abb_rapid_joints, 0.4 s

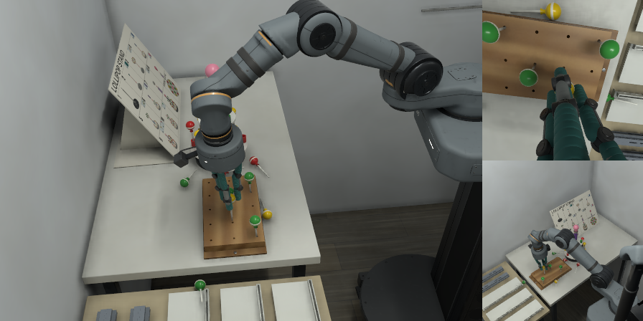R joints -12 -10 52 74 -24 70 128, 620 172 110, -6 -10 -99, -84 54 0, 24. Torso joints 783. Base. Camera 522 1007 906, 6 -77 -63, -100 -4 -4
MoveAbsJ [-11.8,-10.1,51.6,74.0,-24.1,70.2,127.8], vmax, fine, tool0;
g_MoveTo 24.0;
Set_torso [782.5];
Set_base [0.0,0.0,0.0];

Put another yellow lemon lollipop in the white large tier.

MoveAbsJ [-6.2,-12.2,37.5,88.5,-24.3,67.4,113.1], vmax, fine, tool0;
g_MoveTo 16.4;
Set_base [0.0,-0.1,0.0];
